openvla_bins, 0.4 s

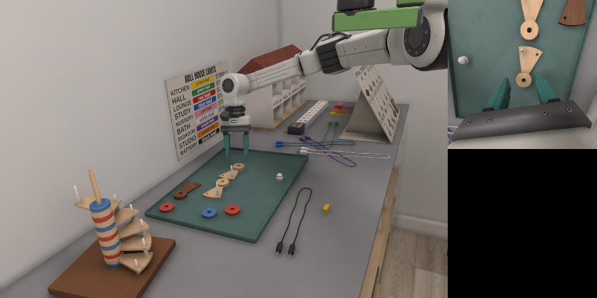R 44 11 1111, 5 98 18, -98 1 22, 52. Base. Camera 509, -10 -92 -38

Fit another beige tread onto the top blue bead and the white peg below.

131 156 139 128 128 128 141 128 128 128
